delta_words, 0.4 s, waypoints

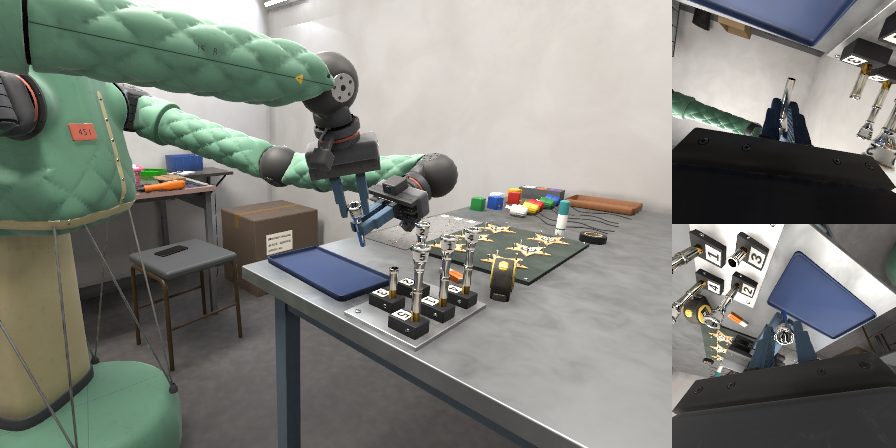R 34 147 664, 23 93 30, -97 20 12, 26. L 49 184 681, -73 36 -57, 64 8 -77, 11. Camera 1106, 0 26 97, 100 -2 0

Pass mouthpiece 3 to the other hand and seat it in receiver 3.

R away 1 tipaway 0 close 26 L near 1 open 17
